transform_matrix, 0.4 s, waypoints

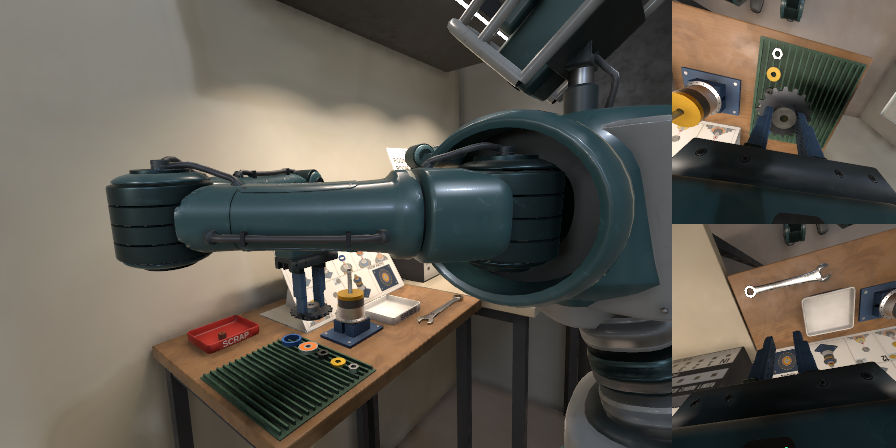R 408 -242 1070, 0 -1 -100, -1 100 -1, 26. L 399 172 1010, 0 0 -100, -2 100 0, 31. Base. Camera -59 558 1227, 70 -71 -13, -72 -70 -6
right matrix: -1.000 -0.014 -0.004 0.408 -0.014 1.000 -0.012 -0.242 0.004 -0.011 -1.000 1.070; gripper: 0.026
left matrix: -1.000 -0.017 0.001 0.399 -0.017 1.000 0.001 0.172 -0.001 0.001 -1.000 1.010; gripper: 0.031
base: 0.000 0.000 0.000

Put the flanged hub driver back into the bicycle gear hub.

right matrix: -1.000 -0.015 -0.004 0.408 -0.015 1.000 -0.011 -0.242 0.005 -0.011 -1.000 1.070
left matrix: -1.000 -0.017 -0.001 0.436 -0.017 1.000 -0.006 0.037 0.001 -0.006 -1.000 1.075; gripper: 0.021
